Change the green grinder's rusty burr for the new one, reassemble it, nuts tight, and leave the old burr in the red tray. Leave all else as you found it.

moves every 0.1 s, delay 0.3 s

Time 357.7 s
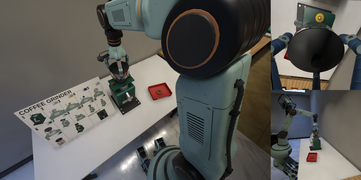C553 R473598362499600500469499595102t500440647i549530646m449532646e524520292 E478553

Rt500496500i503502500m497502500
R501497500t500492500i508505500m493503500
R500488500t500480499i520511500m482509500
R500476500i519510500
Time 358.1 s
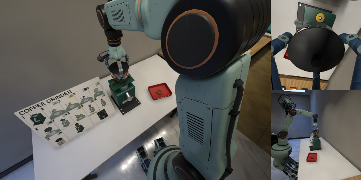C553 R473598362499600500468499595106t500438647i551531646m447533646e524520292 E478553

R500464500i513506500m489505500
R503458495i503501500
R510460485
R518467474
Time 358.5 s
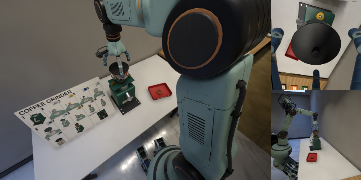C553 R473591362500600500468500595142t500419646i570542646m430541646e524519292 E478553

R523480465
R526490460
R526494461
R524494465
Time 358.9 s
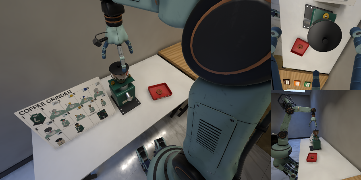C553 R479575354500600501468499595142t500418646i571541647m429541647e529515285 E478553

R518496473
R511498483
R504499493
hold
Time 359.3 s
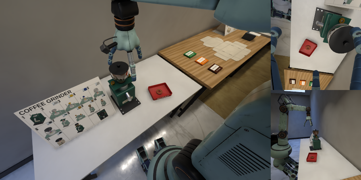C553 R490572338499600501468499595142t500418646i571541647m429541647e541509269 E478553

hold
hold
hold
hold
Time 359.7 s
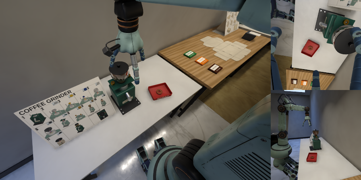C553 R492572335500600500468500595142t500418646i571541647m429541647e544508265 E478553

hold
hold
hold
hold
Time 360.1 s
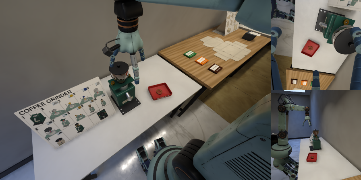C553 R491572335500600500468500595142t500418646i571541647m429541647e544509265 E478553

hold
hold
hold
hold
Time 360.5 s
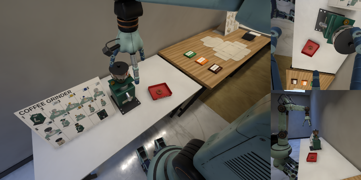C553 R491572335500600500468500595142t500418646i571541647m429541647e544509265 E478553

done
